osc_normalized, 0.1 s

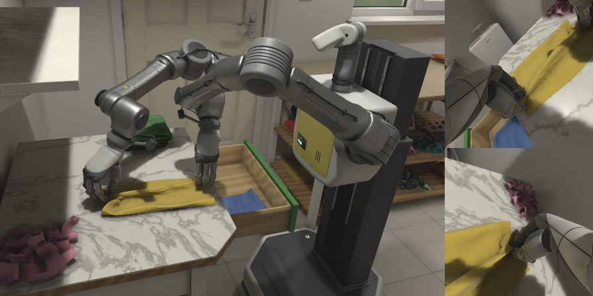R 775 40 818, 0 -14 -99, 87 49 -7, 1, tips 17 42 135, 25 58 135, 6 59 136, -11 59 132. L 500 28 817, 0 0 -100, -29 -96 0, 13, tips 16 -35 134, 25 -65 135, 7 -65 135, -11 -65 131. Base. Camera 778 946 1457, -30 -82 -49, -95 32 5

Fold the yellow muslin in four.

[0.006, 0.003, 0.000, 0.000, 0.000, 0.000, 0.87, 0.005, 0.008, 0.007, 0.005, -0.013, 0.004, 0.000, -0.012, 0.003, 0.000, -0.015, -0.001, -0.004, -0.010, 0.005, 0.000, 0.000, 0.000, 0.65, 0.004, -0.009, 0.000, 0.000, 0.007, 0.005, 0.000, 0.017, -0.001, 0.000, 0.014, 0.000, 0.000, 0.000, 0.000]
